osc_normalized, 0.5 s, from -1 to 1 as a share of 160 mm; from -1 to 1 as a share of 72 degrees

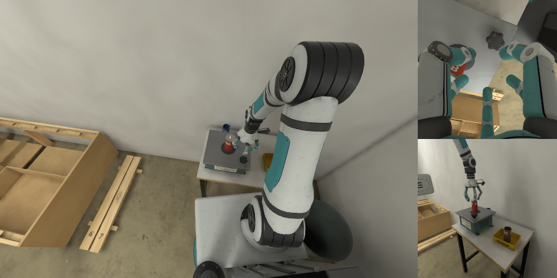R 467 -63 308, 0 0 -100, -64 77 0, 65, tips 0 -40 146, 39 -13 147, 24 33 146, -24 33 147, -39 -13 147. Base. Camera 13 180 1061, 57 -5 -82, -9 -100 0

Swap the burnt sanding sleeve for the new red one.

[-0.106, -0.075, -0.367, 0.002, 0.002, 0.228, 0.17, 0.000, 0.000, 0.000, 0.000, 0.000, 0.000, 0.000, 0.000, 0.000, 0.000, 0.000, 0.000, 0.000, 0.000, 0.000, 0.000, 0.000, 0.000]
